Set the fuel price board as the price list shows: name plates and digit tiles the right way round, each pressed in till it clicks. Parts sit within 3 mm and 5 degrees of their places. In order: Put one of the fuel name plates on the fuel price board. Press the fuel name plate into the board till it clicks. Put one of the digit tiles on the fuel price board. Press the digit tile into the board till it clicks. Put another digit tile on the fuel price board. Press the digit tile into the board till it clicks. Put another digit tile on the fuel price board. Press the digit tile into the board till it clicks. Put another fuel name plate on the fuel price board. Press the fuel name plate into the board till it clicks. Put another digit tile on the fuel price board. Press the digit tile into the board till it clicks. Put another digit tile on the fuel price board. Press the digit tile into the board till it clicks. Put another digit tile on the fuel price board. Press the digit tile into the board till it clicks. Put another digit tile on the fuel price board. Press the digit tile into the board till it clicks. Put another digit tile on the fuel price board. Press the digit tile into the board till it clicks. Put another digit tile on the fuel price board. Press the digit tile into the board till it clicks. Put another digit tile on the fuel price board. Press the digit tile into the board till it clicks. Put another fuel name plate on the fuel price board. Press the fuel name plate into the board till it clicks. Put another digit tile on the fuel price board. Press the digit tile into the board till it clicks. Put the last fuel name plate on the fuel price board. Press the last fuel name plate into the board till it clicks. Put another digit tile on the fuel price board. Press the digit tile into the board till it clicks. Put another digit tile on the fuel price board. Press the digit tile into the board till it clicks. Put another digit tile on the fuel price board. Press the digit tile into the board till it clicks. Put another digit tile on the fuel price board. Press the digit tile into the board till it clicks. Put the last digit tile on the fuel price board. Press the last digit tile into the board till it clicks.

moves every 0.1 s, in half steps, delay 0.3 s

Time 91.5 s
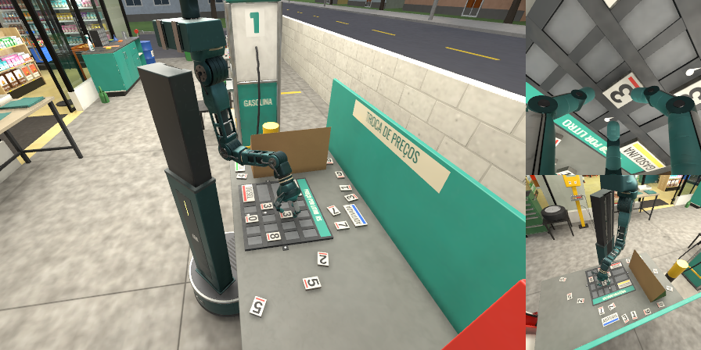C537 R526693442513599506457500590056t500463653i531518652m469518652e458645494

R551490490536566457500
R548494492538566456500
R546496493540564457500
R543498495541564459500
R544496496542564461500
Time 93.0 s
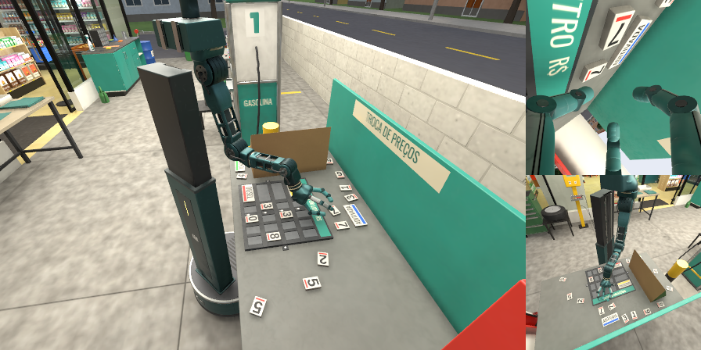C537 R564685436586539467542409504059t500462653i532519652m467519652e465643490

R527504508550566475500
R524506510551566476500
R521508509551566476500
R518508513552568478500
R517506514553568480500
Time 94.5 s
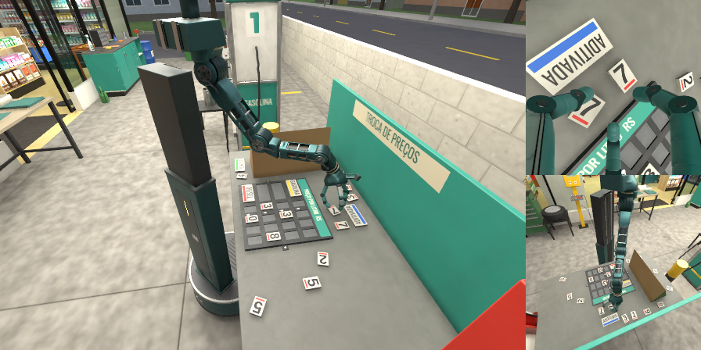C537 R576690444507589455412484455059t500462653i532519652m467519652e494630485

R498514517540558494500
R501510513531546494500
R499508510520534496500
R500504504511520496500
hold
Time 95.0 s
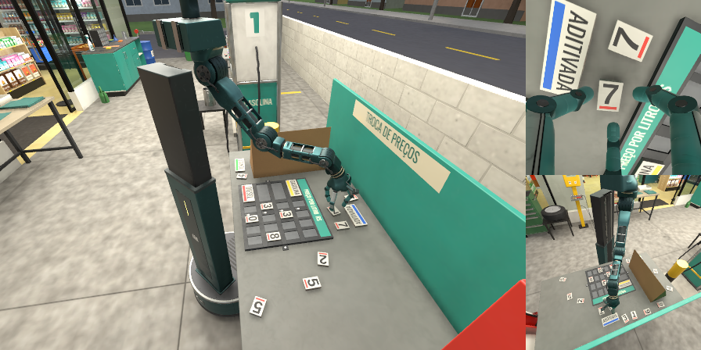C537 R576693450498600492400499506059t500462653i532519652m467519652e498626481

R499500503502502499500
hold
R500500500
R500514500500498500500
R499534503500494500500
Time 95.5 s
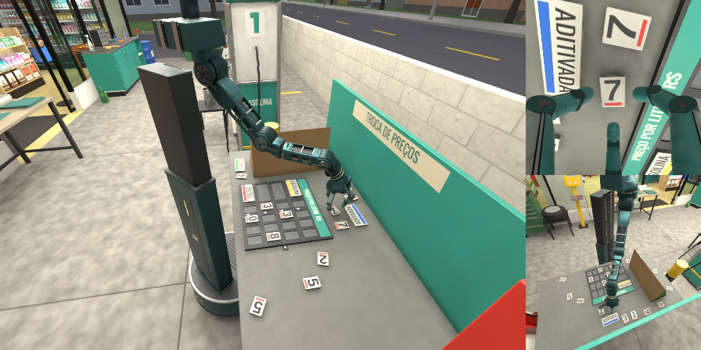C537 R576694451500600500402500519059t500462653i532519652m467519652e498625480

R500546504500494500500
R501538502
R501524502
R500510500
hold
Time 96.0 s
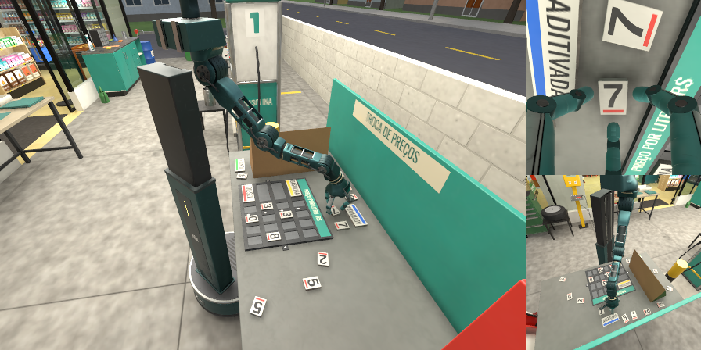C537 R576701452500600500401500516059t500462653i532519652m467519652e500624479

hold
Rt500506500i496497500m505497500
Ri491495500m509495500
Rt500506500i496498500m504498500
Rt500506500i496498500m504498500
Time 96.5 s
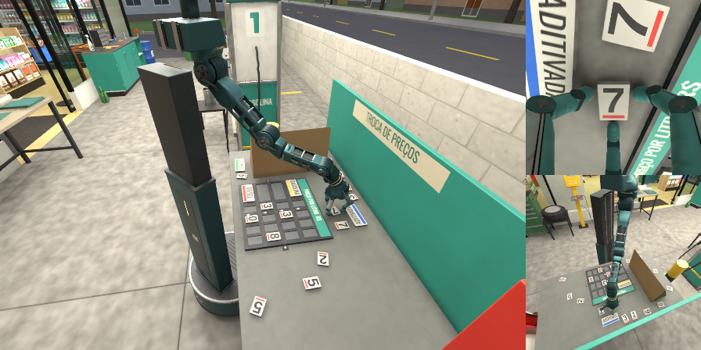C537 R576703452500600500401500516058t500462653i532519652m467519652e501623479

Rt500502499i498499499m502499499
Rt500505498i493496498m507496498
R500494500i492496497m507496497
R500484500t500506499m507496498
R500472500t500506498
R498460501i493496498
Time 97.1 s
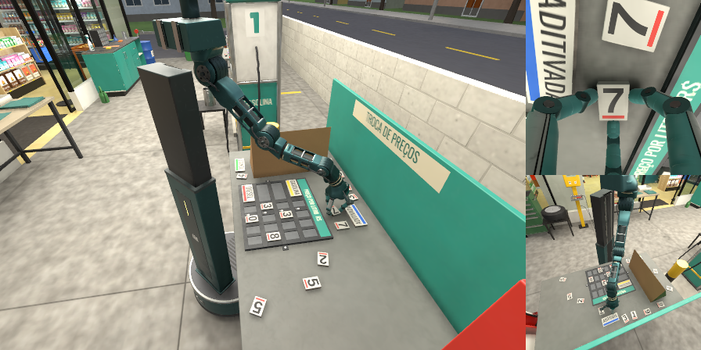C537 R576703452500600500401500516045t500469652i527515652m474515652e501623479

R498464501
hold
R500496500
hold
hold
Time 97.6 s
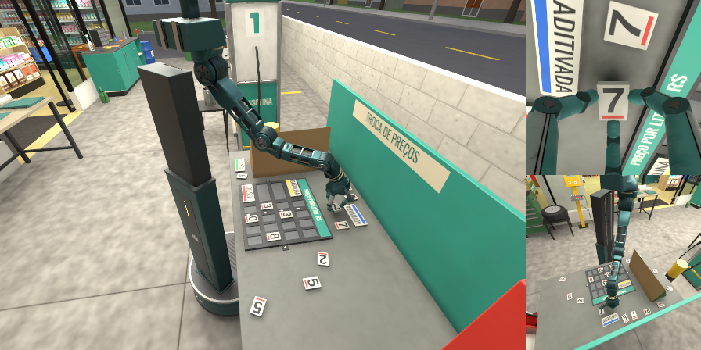C537 R576696452500600500401500516044t500470652i526515652m474515652e498626480

R493494492498488505500
R483488486496476509500
R473484476495460507500
R461484471496450505500
R450488464499440503500
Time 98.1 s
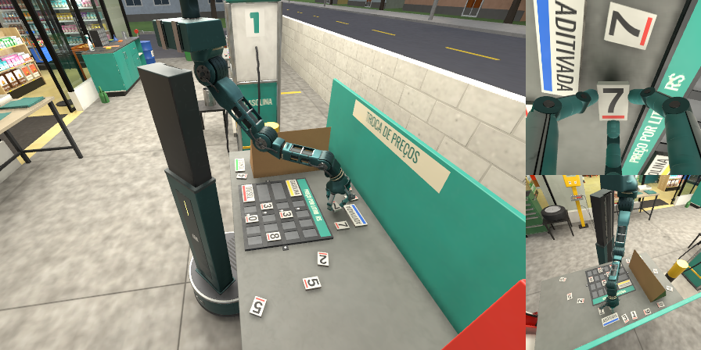C537 R575695451499600500401499513044t500470652i526515652m474515652e499625480

R442494461501432502500
R437498460503426498500
R433498462504424495500
R431502463507424496500
R432506464507426501500
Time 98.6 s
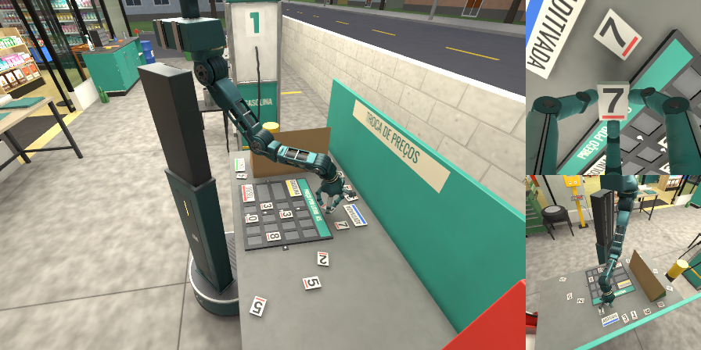C537 R565692444496600495405495468044t500470652i526515652m475515652e494627474

R437514469506434503500
R442520473502444503500m507497498
R455520481501460502500m507497498
R471516489501474502500i492496498m507498498
R486508496501486502500i492496498m507498498
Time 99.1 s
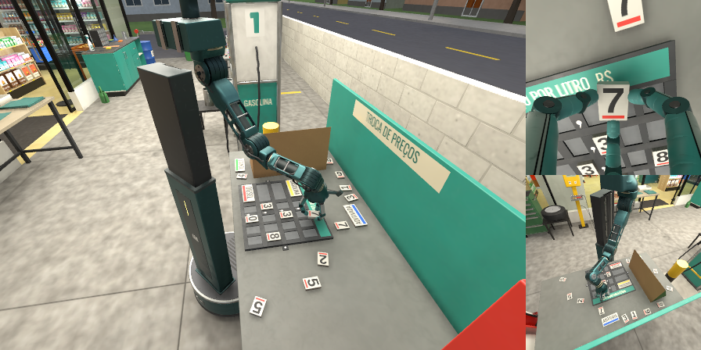C537 R548693435500600499444500417043t500470652i526515652m475515652e489625464

R495502498i492496498m507498498
Rm507498498
Ri492496497m507498498
Ri492496497m507498498
R498510501i492496497m507498498
